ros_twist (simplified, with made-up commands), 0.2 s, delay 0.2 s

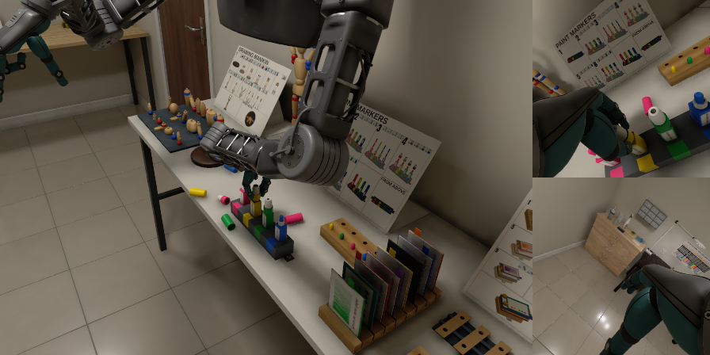R 511 -141 1302, 0 0 -100, 100 0 0, 96, tips 15 -12 123, 23 106 124, 6 106 125, -10 40 66. L 59 -14 915, 0 -1 -100, 100 -6 0, 18, tips 16 -29 124, 24 -62 125, 7 -62 125, -10 -42 56. Base. Camera 683 706 1585, -57 -62 -54, -74 67 1

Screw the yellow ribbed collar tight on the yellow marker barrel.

right_twist: {linear: {x: 0.000, y: 0.000, z: 0.000}, angular: {x: 0.00, y: 0.00, z: 0.00}}
right_gripper: {position: 0.096}
right_thumb: {thumb_x: 0.000, thumb_y: 0.000, thumb_z: 0.000}
right_index: {index_x: 0.000, index_y: 0.000, index_z: 0.000}
right_middle: {middle_x: 0.000, middle_y: 0.000, middle_z: 0.000}
right_ring: {ring_x: 0.000, ring_y: 0.000, ring_z: 0.000}
left_twist: {linear: {x: -0.002, y: 0.001, z: -0.001}, angular: {x: 0.00, y: 0.00, z: -1.20}}
left_gripper: {position: 0.003}
left_thumb: {thumb_x: 0.000, thumb_y: 0.000, thumb_z: 0.000}
left_index: {index_x: 0.000, index_y: 0.000, index_z: 0.000}
left_middle: {middle_x: 0.000, middle_y: 0.000, middle_z: 0.000}
left_ring: {ring_x: 0.000, ring_y: 0.000, ring_z: 0.000}
cmd_vel: {linear: {x: 0.000, y: 0.000}, angular: {z: 0.00}}
